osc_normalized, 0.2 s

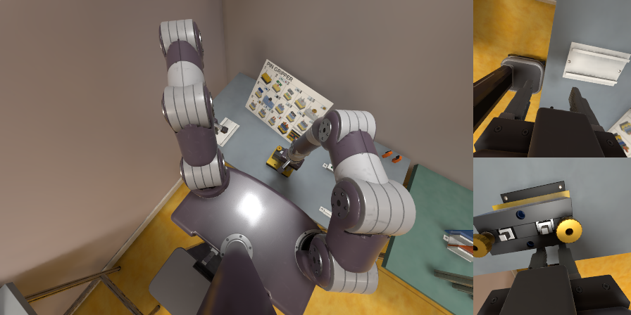R 365 -3 102, 0 0 -100, 0 -100 0, 23. L 265 387 148, 1 0 -100, 100 0 1, 66. Base. Camera -9 36 913, 31 22 -92, 57 -82 0

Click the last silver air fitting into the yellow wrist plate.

[0.007, -0.022, 0.238, 0.000, 0.000, 0.000, 0.39, -0.002, 0.001, 0.000, 0.000, 0.000, 0.000, -0.39, 0.000, 0.000, 0.000]
